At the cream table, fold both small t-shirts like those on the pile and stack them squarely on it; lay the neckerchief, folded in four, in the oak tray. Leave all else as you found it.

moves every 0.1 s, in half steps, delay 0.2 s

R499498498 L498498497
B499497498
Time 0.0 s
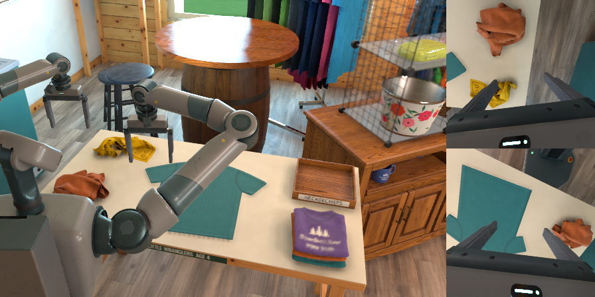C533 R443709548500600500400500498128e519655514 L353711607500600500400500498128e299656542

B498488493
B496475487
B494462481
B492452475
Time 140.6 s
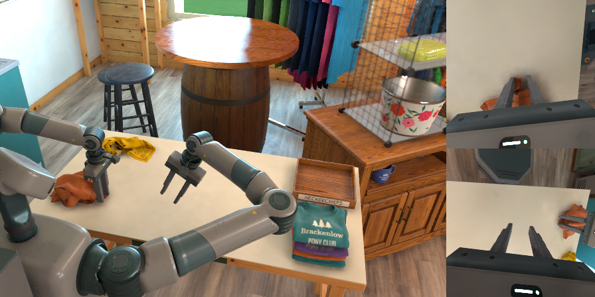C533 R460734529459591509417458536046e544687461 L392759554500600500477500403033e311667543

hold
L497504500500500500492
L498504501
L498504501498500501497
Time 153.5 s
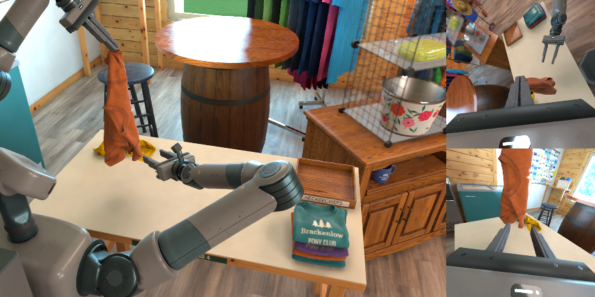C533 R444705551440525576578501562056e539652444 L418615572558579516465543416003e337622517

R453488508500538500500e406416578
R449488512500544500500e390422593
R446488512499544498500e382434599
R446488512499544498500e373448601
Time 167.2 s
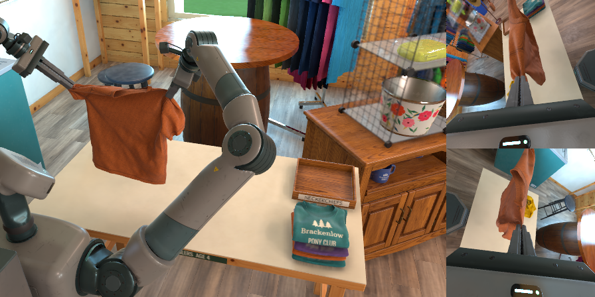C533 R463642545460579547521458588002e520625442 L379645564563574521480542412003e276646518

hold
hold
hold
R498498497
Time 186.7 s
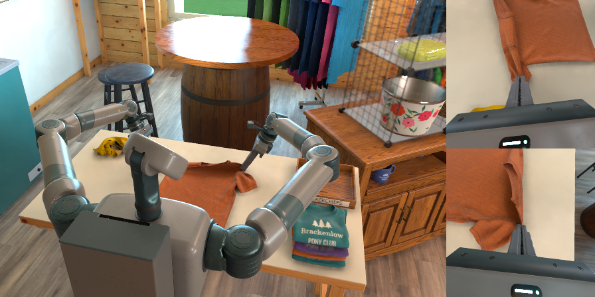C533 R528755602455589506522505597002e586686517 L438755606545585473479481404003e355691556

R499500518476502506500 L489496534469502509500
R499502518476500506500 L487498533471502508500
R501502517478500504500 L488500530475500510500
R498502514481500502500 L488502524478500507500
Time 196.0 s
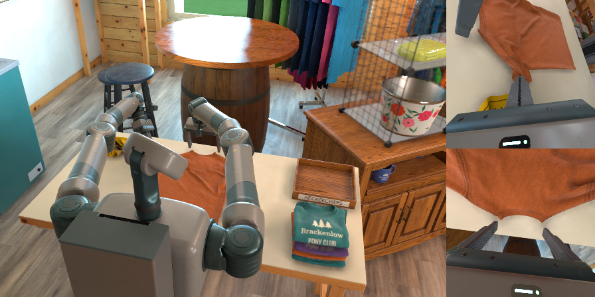C533 R487754641507594532403500522125e518687541 L434755617539576448481451415002e394699568

R512412483493500501500
R507418464487500503467
R509424440484500505500
R506428419484500505482
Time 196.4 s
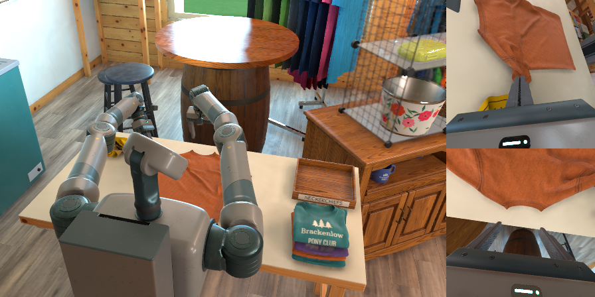C533 R488741641507595530403500522091e513682540 L434755617539576448481451415002e394699568

R508430395482500503500
R504432381482500503491e591428477
R502444385482500503500
R501458403485500504500
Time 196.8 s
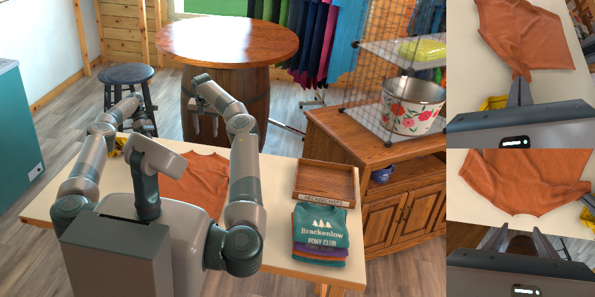C533 R489729628505598521402500522060e523672538 L434755617539576448481451415002e394699568

R501476439
R501490469
hold
hold
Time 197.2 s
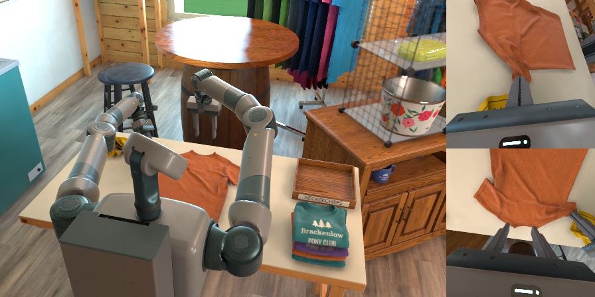C533 R489722613504599514402500522060e536662534 L434755617539576448481452415002e394699568

hold
R519500488498500501497
R540502479498500501495
R568508467497500502500
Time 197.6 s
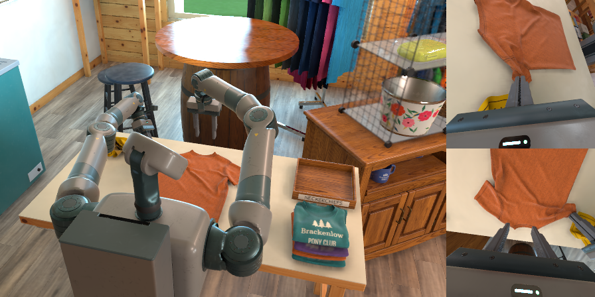C533 R489722612503599513402500522060e536662534 L434755617539576448481451415002e394699568

R584514458496500505496
R591524455495500506500
R591530455492500506497
R585538457492500506500
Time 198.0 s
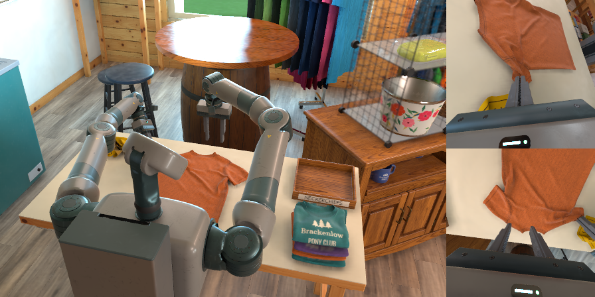C533 R500724607502599512402499522051e548662531 L434755617539576448481451415002e394699568

R581542460494500505496e574524475
R575548462494500505500
R570548466494500505500
R565552470494500505500
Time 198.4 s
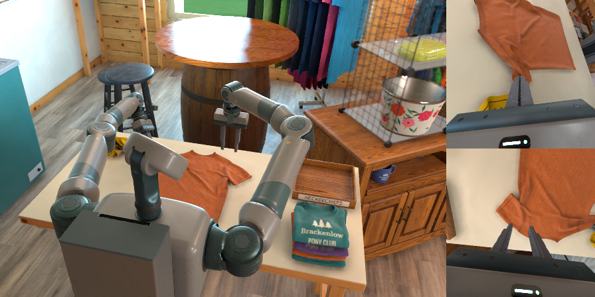C533 R515731600498600508403496522044e565665526 L434755617539576448481451415002e394699568

R560556473492500503500
R556566477492500503500
R550572479494500502497
R539570482496500501500
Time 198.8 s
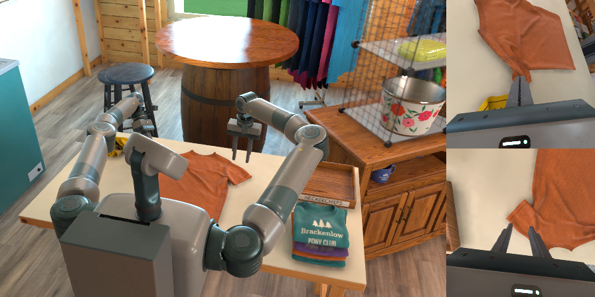C533 R526740595495600504403495522044e576670521 L434755617539576448481451415002e394699568

R527556486497500500500
R514534492497500500500
hold
hold
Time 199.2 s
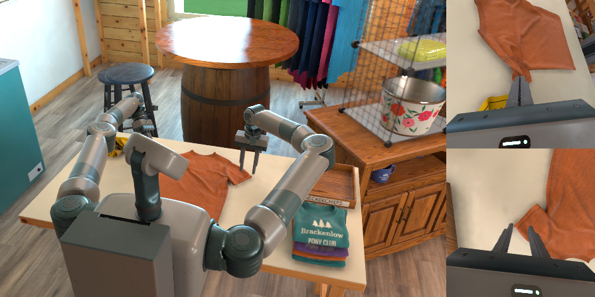C533 R533752593495600501403494522041e581678519 L434755617539576448481451415002e394699568

R500498497
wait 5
R499498498
hold
hold
R499506498
R497516500
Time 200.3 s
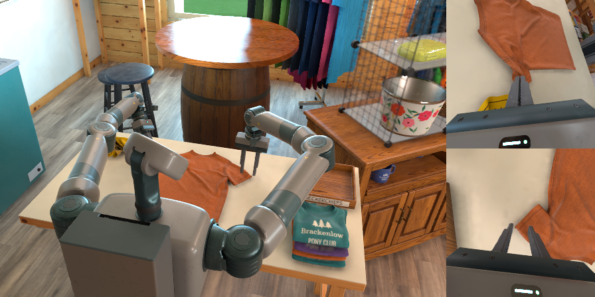C533 R533753593495600501403495523041e582679519 L434755617539576448481451415002e394699568

R497524500
R497524500
R500516500
hold
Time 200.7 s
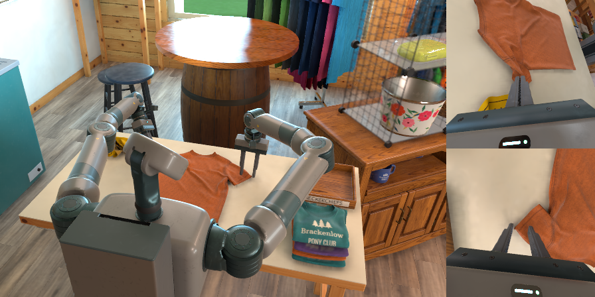C533 R533756593495600501403495523041e581680520 L434755617539576448481451415002e394699568

R500500497502500499500
hold
hold
hold
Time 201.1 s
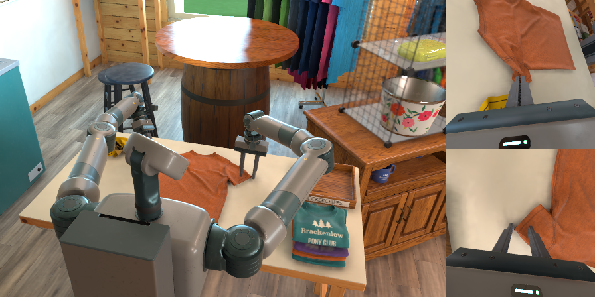C533 R533758593495600501403495523041e581681520 L434755617539576448481451415002e394699568

R500500500
R500504500
R499506498
R500506497
R500504497
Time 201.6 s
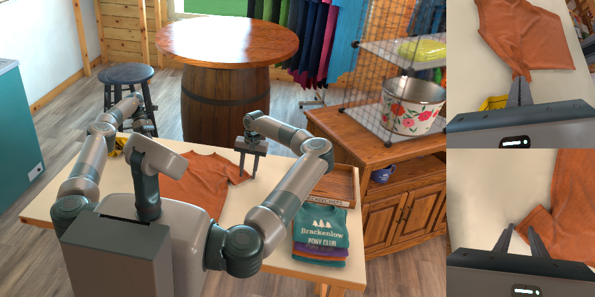C533 R533758593495600501403495523041e581681520 L434755617539576448481451415002e394699568

R500504497500500500495
R496506498
R494504499500500500492
R492504499
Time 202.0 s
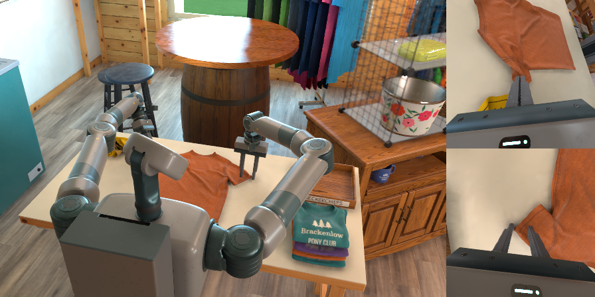C533 R533759593495600501403495523036e582682520 L434755617539576448481452415002e394699568

R492504499500500500495
R492504499
R492504499500500500495
R492504499
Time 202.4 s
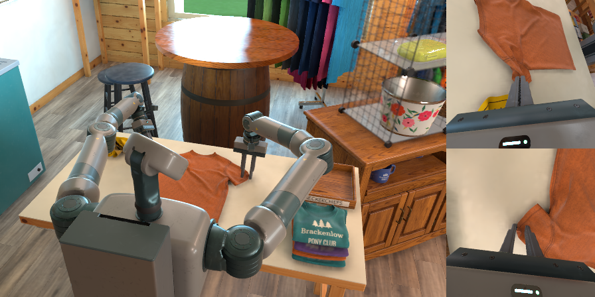C533 R532759593495600502403495523023e581682520 L434755617539576448481451415002e394699568

R492504499500500500494
R492502499
R492504499500500500497
R492504499
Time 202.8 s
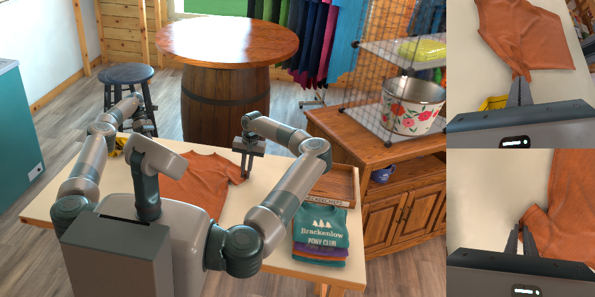C533 R531759594495600502403495522011e580682521 L434755617539576448481451415002e394699568

R492502499500500500495
R492502499
R494504499
R494504499
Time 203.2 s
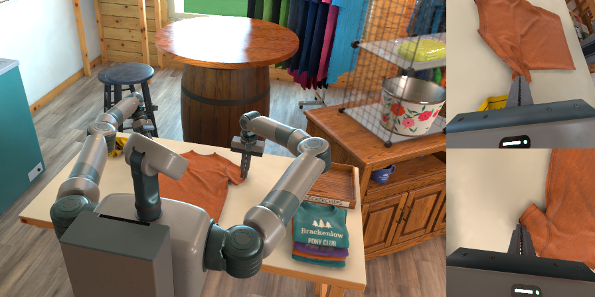C533 R529759594495600502403495523003e579682522 L434755617539576448481451415002e394699568

hold
hold
hold
R503500498 L501498494503500498500
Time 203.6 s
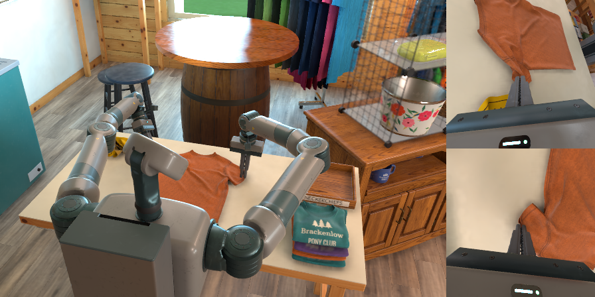C533 R529759594495600502403495523003e579682522 L434755617539576448481452415002e394699568

R509494498 L501500494508500497500
R517488499498500501500 L498500497512500496500
R524484502 L498498497516500495500
R528484504 L498498497519500495500
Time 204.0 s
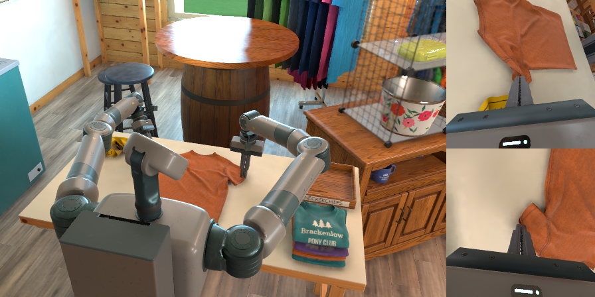C533 R529759594495600502403495522003e579682522 L434755617540576449480453414002e391698567

R530490502 L499500498519500495500
R531494501 L498500501519500495500
R533498500 L497500502519500495500
R534500501 L497500502519500495500
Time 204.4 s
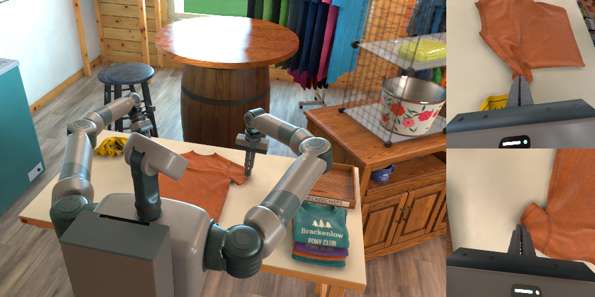C533 R534756595494600501403494523003e581682521 L434755617542581458479464409003e378695565

R533500500 L497500502518500494500
R530498500 L498500504515498496500
R524498499 L500500503512500496500
hold
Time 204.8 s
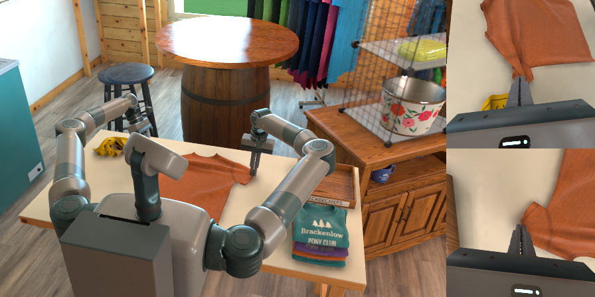C533 R540757595494600501403494522003e583682519 L433756618544584467478475406003e369693562

L500500500504500499500
R503498498 L499500498
hold
hold
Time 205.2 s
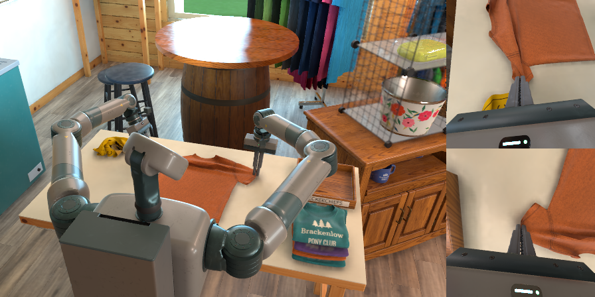C533 R542757595494600501403494523003e584682518 L433756619545584471478479405003e366693561

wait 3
R499498498 L503498498
R496498498 L505498496501500502510
R494498499 L505496496501500502509
R494498499 L503494498500500500517
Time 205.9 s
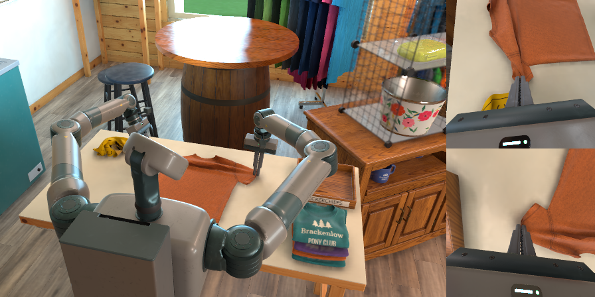C533 R542756595494600501403494523003e584682518 L433756619545584471478479405003e365693561

R494498499500498500500 L500492497
L497490500502502499517
L491480502506504501500
L484466505512508503507e499476498
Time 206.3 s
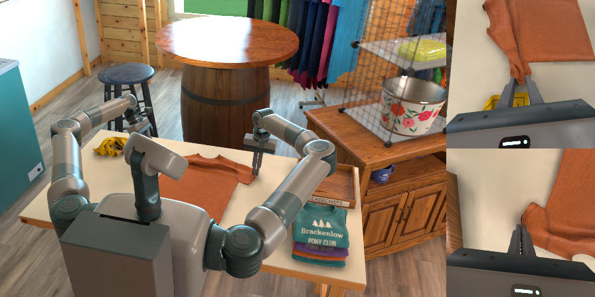C533 R541756596495600501403495522003e584682519 L434755619545584471478479405029e366693561

L482452506518514504500e496464495
L486446508524522504506
L498450507526528505500
L509458505526532508506
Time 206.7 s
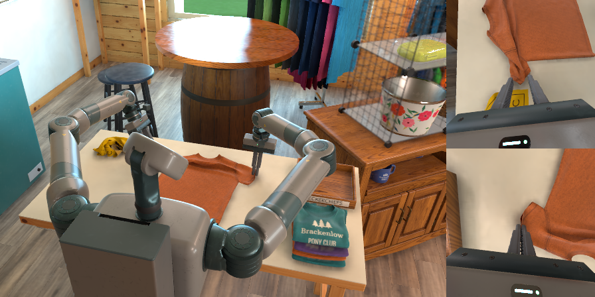C533 R541757596495600501403495522003e583682519 L431751620543587474474484405041e364689560

L521464501525534509500
L532466498525534509506
L539468495525534509500
L545470496523534507506
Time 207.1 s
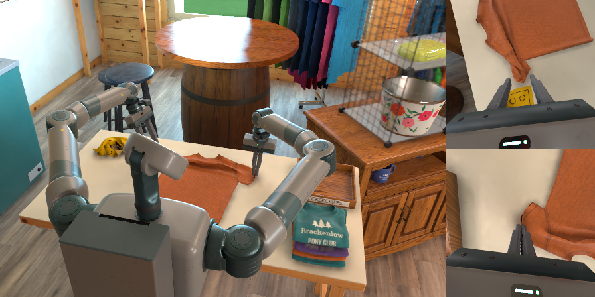C533 R541757596495600501403495522003e583682519 L432743621536591481457498410053e365683560

L551474494523536507500
L554478494523536507506
L557480492526536508500
L558480493525534506506
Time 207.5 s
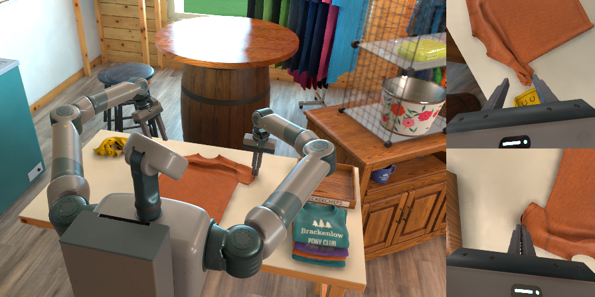C533 R541756596495600501403495522003e583682519 L440738621528595488439508421065e369678561

L558484493523534507500e539480505
L558488493523534507504e543478507
L556492494522536508500
L554498494522536508504
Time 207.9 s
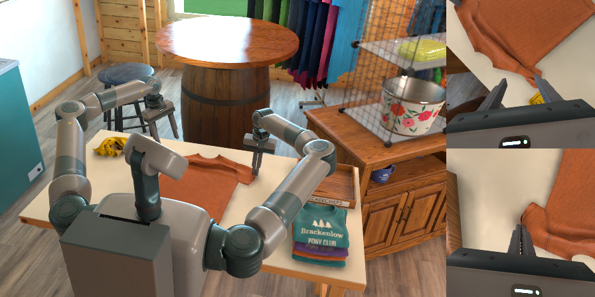C533 R541757596495600501403495522003e583682519 L450735620522598497423515438077e375674561

L550502496520536510500
L552506498519536511503
L553508497517538512500
L556514497515538513504
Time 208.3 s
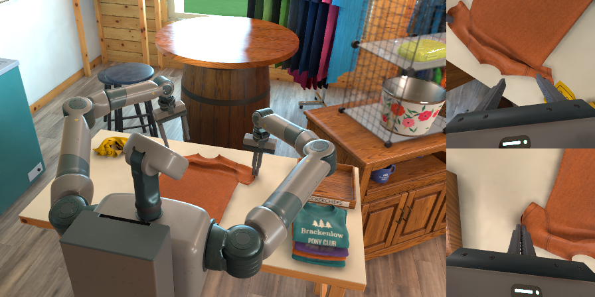C533 R541757596495600501403494522003e583682519 L459735619517598506411518458085e381671562

L557518499515538513500
L557524499515538513503
L558528500517538512500
L558532500517538512503
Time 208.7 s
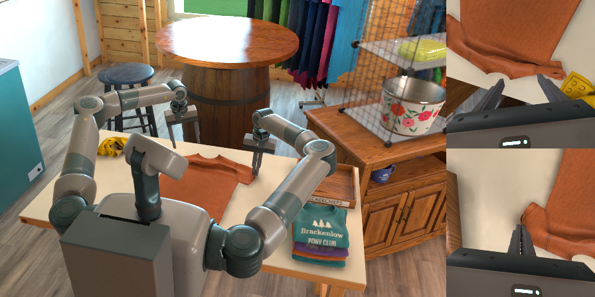C533 R541757596495600501403494522003e583682519 L469737619511599512403513482092e391671564

L558534500517538512500
L558536500514536512500
L550532499513530510500
L538526501511524507500
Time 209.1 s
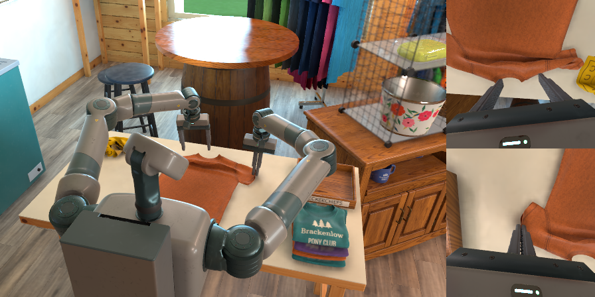C533 R541757596495600501403494522003e583682519 L479743620507598520400506506098e400673565

L522514498
L509504498503506500503
hold
hold
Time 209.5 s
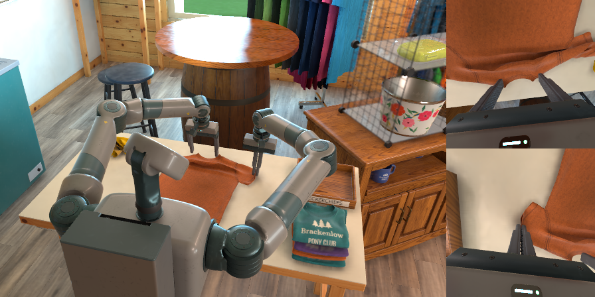C533 R541757596494600501403494522003e583682519 L487748620505597525402500522098e407675565

hold
L499498498
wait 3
L498504501
L500512503500500500506
L499520506
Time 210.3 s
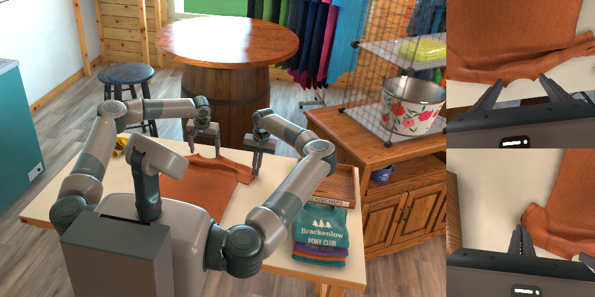C533 R541757596494600501403494522003e583682519 L488748620506597525403500522101e408675565

L499526508500500500506
L500530510
L500532510498500501500
L500526510
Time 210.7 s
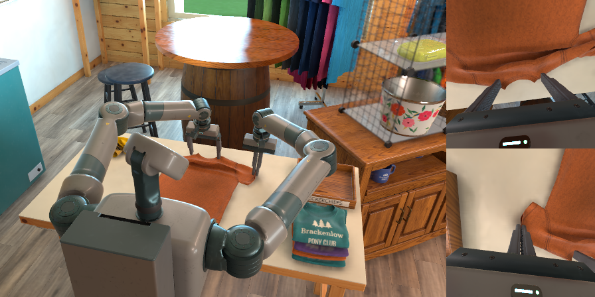C533 R541757596494600501403494522003e583682519 L488752622505597525402500522111e408677566

L499520506
hold
L500504500502500499503
hold
